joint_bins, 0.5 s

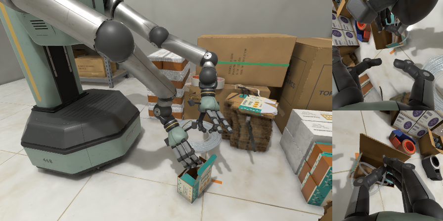R joints 65 4 -127 63 -61 -55 -103, 598 -177 143, 61 -46 -64, -20 -88 43, 0, tips 0 -12 144, 23 -2 146, 0 2 148, -23 0 145. L joints 56 1 -57 34 -59 -11 46, 639 -70 212, 8 -54 -84, -58 66 -48, 24, tips 0 22 129, 23 -102 129, 0 -20 130, -23 -102 129. Torso joints 216. Camera 627 -646 603, -24 86 -46, 97 25 -3

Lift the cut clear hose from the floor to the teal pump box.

129 128 115 129 165 129 85 0 128 128 128 128 128 128 128 128 128 128 128 128 128 129 129 130 127 127 129 49 128 128 128 128 128 128 128 128 128 128 128 128 126
